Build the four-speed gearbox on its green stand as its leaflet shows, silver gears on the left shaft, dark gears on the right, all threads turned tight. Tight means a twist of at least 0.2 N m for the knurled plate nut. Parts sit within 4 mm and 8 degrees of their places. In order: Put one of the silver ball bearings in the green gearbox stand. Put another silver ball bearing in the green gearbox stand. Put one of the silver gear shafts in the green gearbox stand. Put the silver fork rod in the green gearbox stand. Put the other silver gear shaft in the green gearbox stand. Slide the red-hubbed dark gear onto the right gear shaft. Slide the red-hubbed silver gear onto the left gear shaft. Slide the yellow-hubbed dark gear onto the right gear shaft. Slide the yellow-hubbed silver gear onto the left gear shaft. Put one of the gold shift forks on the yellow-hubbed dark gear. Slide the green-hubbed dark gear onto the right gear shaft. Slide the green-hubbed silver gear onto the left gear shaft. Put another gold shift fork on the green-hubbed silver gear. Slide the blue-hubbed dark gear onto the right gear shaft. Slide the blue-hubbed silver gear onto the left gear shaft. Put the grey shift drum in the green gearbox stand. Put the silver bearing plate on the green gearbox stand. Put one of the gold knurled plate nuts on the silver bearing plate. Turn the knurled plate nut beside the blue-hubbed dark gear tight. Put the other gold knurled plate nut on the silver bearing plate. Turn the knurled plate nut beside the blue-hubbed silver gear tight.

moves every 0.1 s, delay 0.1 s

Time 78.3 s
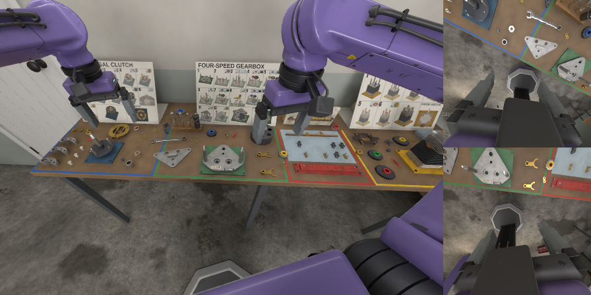C548 R536565318500600500597500524094e611532285 L427572340500600500597500524094e419512256

hold
R500497500 L500497500
R500490500e500491500 L500490500e500491500
R500481500e500481500 L500481500e500482500
R500473499e500474500 L500473500e500474500
R500472499e500473500 L500472499e500473500
R500475499e500475500 L500475499e500474500
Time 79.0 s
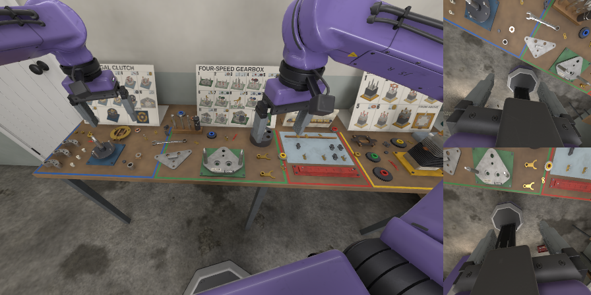C548 R536564318500600500597500524094e611530285 L427571340500600500597500524094e419511256

R500484500e501482501 L500484500e500480500
hold
hold
hold
L500499500
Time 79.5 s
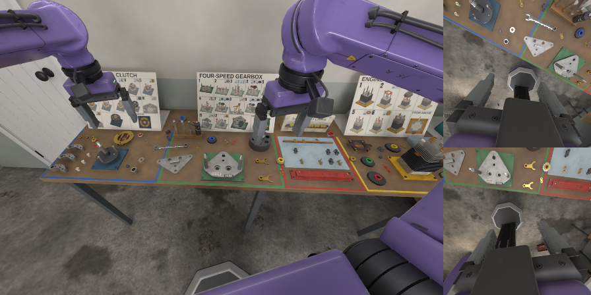C548 R536565318500600500597500524094e611532286 L427573340500600500597500524094e419512257

hold
hold
B503500497
B513500490
B527500479
